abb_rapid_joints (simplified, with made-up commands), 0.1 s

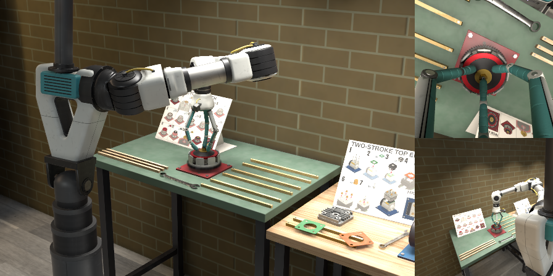R joints 116 53 -116 108 -83 77 157, 485 -202 88, 0 0 -100, 26 96 0, 28, tips 0 -24 200, 21 12 200, -12 6 196. Torso joints 261. Camera -1306 -1213 827, 83 46 -32, 48 -88 -1
MoveAbsJ [115.6,52.7,-116.3,108.3,-82.6,76.5,157.4], v10, fine, tool0;
g_MoveTo 28.2;
Set_thumb [0.0,-23.9,199.7];
Set_index [20.8,12.2,199.5];
Set_middle [-12.2,5.9,195.6];
Set_torso [260.8];

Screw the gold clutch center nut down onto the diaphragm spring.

MoveAbsJ [115.5,52.6,-115.8,108.1,-82.9,76.5,151.1], v60, fine, tool0;
g_MoveTo 63.7;
Set_thumb [0.0,-23.6,199.6];
Set_index [20.9,12.4,199.5];
Set_middle [-58.1,31.7,201.5];
